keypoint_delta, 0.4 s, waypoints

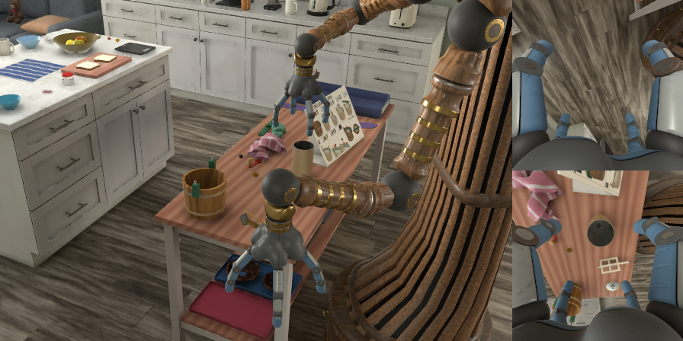R 181 829 1812, 0 100 0, 25 0 -97, 168, tips 0 -94 179, 94 0 179, 0 94 179, -94 0 179. L 65 893 990, 0 100 0, -1 0 100, 195, tips 0 110 179, 110 0 179, 0 -110 179, -110 0 179. Base. Camera 1714, 1 50 87, 100 -2 0

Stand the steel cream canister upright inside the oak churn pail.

R520558516498500499503499500t500500500i501500500m500500500r499500500 L500500500500501500500500500 B500500500
